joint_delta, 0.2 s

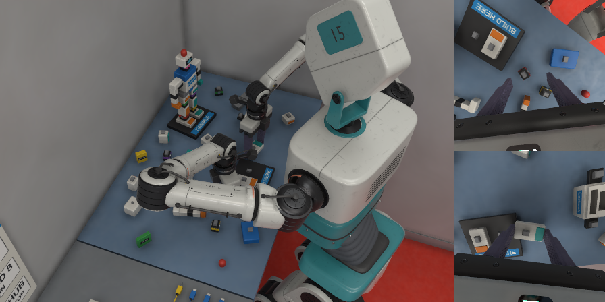R joints 102 25 -123 104 -85 61 70, 420 -107 54, 0 0 -100, 10 -99 0, 68. L joints 102 40 -118 127 -93 64 -32, 329 133 79, -3 -7 -100, -89 45 0, 82. Torso joints 335. Base. Camera -293 857 1389, 43 -50 -75, -75 -66 1

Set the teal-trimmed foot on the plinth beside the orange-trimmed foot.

R501486502506497500610490 L514531480517491510395500 B500500500
